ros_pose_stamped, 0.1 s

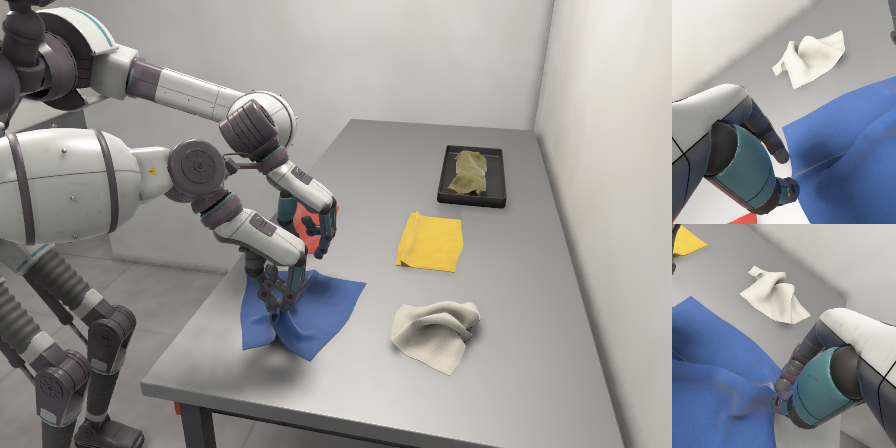R 768 -291 931, -1 1 -100, 100 3 -1, 0, tips 23 48 152, 26 68 154, 9 56 78. L 760 -94 925, -1 -1 -100, -100 -2 1, 10, tips 21 -36 153, 23 -79 155, 9 -54 93. Base. Camera 1038 -983 1435, -22 87 -44, 97 24 0
right_pose: {position: {x: 0.7679, y: -0.2906, z: 0.9314}, orientation: {x: -0.695, y: -0.718, z: 0.003, w: 0.008}}
right_gripper: {position: 0.0000}
right_thumb: {thumb_x: 0.0229, thumb_y: 0.0485, thumb_z: 0.1523}
right_index: {index_x: 0.0262, index_y: 0.0675, index_z: 0.1539}
right_middle: {middle_x: 0.0089, middle_y: 0.0557, middle_z: 0.0785}
left_pose: {position: {x: 0.7600, y: -0.0935, z: 0.9251}, orientation: {x: 0.713, y: -0.702, z: -0.001, w: 0.005}}
left_gripper: {position: 0.0099}
left_thumb: {thumb_x: 0.0211, thumb_y: -0.0364, thumb_z: 0.1533}
left_index: {index_x: 0.0232, index_y: -0.0794, index_z: 0.1550}
left_middle: {middle_x: 0.0089, middle_y: -0.0540, middle_z: 0.0929}
base: {forward: 0.0000, left: 0.0000, turn_left: 0.000}

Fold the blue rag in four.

right_pose: {position: {x: 0.7680, y: -0.2909, z: 0.9272}, orientation: {x: -0.695, y: -0.719, z: 0.000, w: 0.005}}
right_thumb: {thumb_x: 0.0238, thumb_y: 0.0680, thumb_z: 0.1449}
right_index: {index_x: 0.0285, index_y: 0.0485, index_z: 0.1457}
right_middle: {middle_x: 0.0088, middle_y: 0.0560, middle_z: 0.0792}
left_pose: {position: {x: 0.7594, y: -0.0945, z: 0.9169}, orientation: {x: 0.713, y: -0.702, z: -0.003, w: 0.007}}
left_gripper: {position: 0.0138}
left_thumb: {thumb_x: 0.0212, thumb_y: -0.0338, thumb_z: 0.1532}
left_index: {index_x: 0.0227, index_y: -0.0831, index_z: 0.1550}
left_middle: {middle_x: 0.0088, middle_y: -0.0540, middle_z: 0.0927}
